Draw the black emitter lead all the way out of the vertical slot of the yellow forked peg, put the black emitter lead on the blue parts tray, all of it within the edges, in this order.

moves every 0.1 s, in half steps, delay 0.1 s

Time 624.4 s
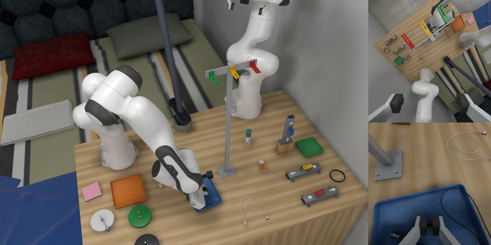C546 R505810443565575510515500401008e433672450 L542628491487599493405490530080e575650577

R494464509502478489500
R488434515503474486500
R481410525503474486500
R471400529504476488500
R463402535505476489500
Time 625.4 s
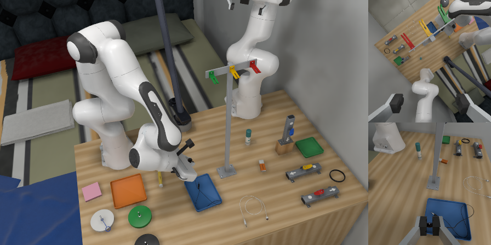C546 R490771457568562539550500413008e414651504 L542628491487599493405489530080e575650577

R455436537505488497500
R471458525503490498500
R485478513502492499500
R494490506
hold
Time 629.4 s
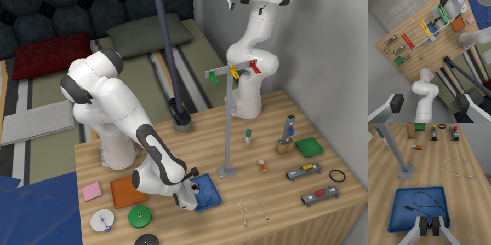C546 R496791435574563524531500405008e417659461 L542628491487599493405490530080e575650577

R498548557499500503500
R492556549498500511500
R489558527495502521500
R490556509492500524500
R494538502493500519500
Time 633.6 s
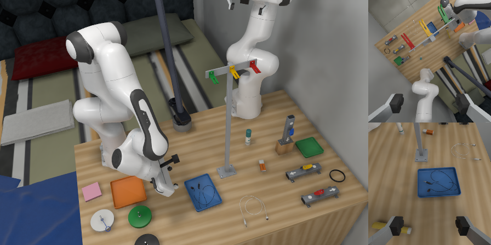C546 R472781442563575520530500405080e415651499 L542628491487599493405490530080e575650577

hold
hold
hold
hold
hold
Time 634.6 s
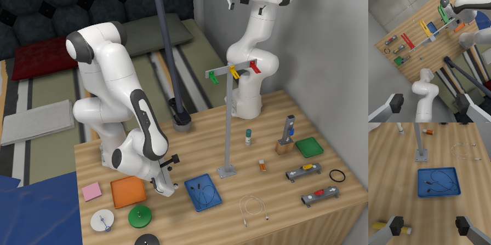C546 R472781442563575520530500405080e415651499 L542628491487599493405490530080e575650577

hold
hold
hold
hold
hold
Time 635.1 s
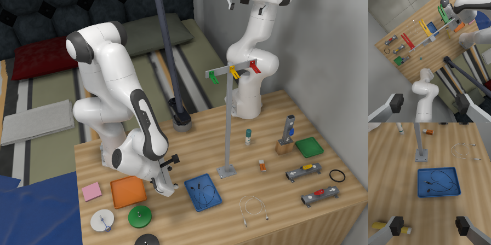C546 R472781442563575520530500405080e415651499 L542628491487599493405490530080e575650577

hold
hold
hold
hold
hold
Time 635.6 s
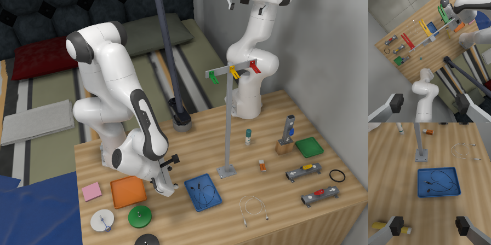C546 R472781442563575520530500405080e415651499 L542628491487599493405490530080e575650577

hold
hold
hold
hold
hold
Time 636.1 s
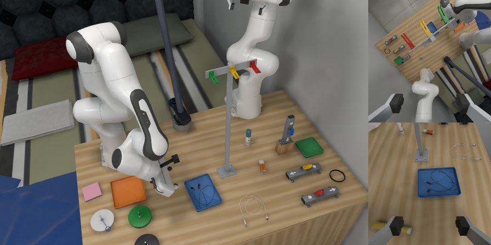C546 R472781442563575520530500405080e415651499 L542628491487599493405490530080e575650577

done
